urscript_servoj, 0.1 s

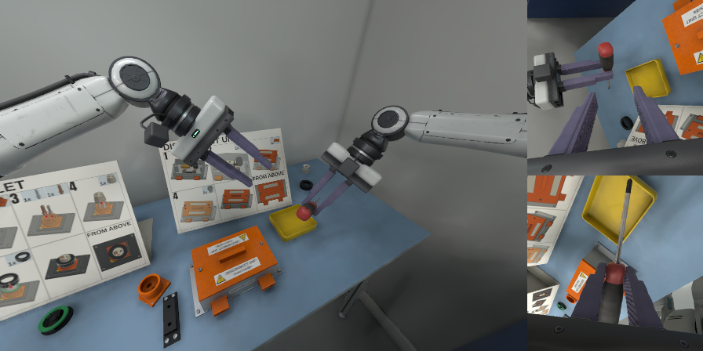R joints 117 55 -119 94 134 -66 73, 481 -191 1005, -1 54 -84, -73 -58 -36, 27. L joints 95 29 -75 87 117 -69 -121, 491 -43 1123, 0 -71 -71, 0 71 -71, 52. Torso joints 357. Base. Camera 158 -12 1344, 82 -12 -57, -14 -99 0
servoj([2.0365, 0.9523, -2.0835, 1.6435, 2.3443, -1.1453, 1.2706]) # right
rq_move(202) # right
servoj([1.6656, 0.5055, -1.3089, 1.5205, 2.0399, -1.2002, -2.1170]) # left
rq_move(152) # left
set_torso([0.357])
set_base([0.000, 0.000, 0.0000])

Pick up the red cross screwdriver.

servoj([2.0094, 0.9321, -2.0611, 1.6324, 2.4230, -1.0964, 1.6682]) # right
rq_move(255) # right
set_base([0.000, 0.000, -0.0002])
